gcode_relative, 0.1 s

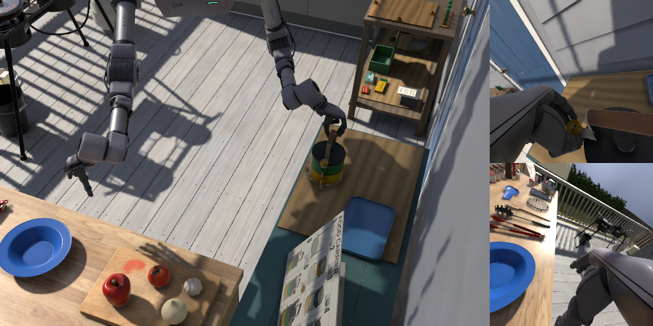R 576 -420 261, 13 -3 -99, -84 -53 -9, 96, tips 15 -12 123, 26 105 124, 5 106 125, -16 106 122, -40 102 103. L 342 472 152, 18 3 -98, 19 -98 1, 25, tips 15 -27 125, 22 -67 125, 5 -66 125, -11 -40 65, -27 -37 59. Base. Camera 1771 -82 1500, -70 10 -71, 14 99 1

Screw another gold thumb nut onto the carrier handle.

T2 G91 G1 X0.1 Y0.2 Z0.4 A0.0 B0.0 C0.9 S7.3
T2 M100 (thumb) 0.3 -6.1 -1.9
T2 M100 (index) -0.2 1.7 -1.2
T2 M100 (middle) 0.0 0.6 -1.3
T2 M100 (ring) 0.3 0.1 -2.2
T2 M100 (little) 0.3 0.0 -1.4
